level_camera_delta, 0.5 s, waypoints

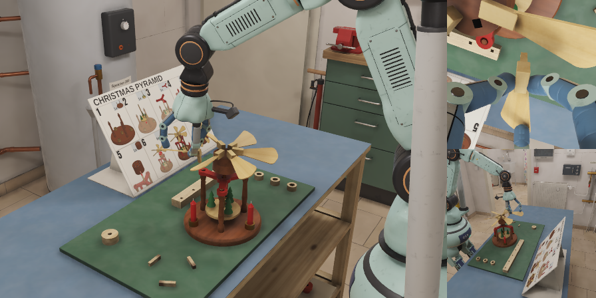R -68 501 1023, -7 99 13, -70 5 -72, 42, tips 0 -14 147, 10 8 146, -52 30 147. Base. Camera 738, 1 44 90, 100 -2 0

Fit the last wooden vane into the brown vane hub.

R549477524500467519485t500503499i498497499m500500500 B500500500
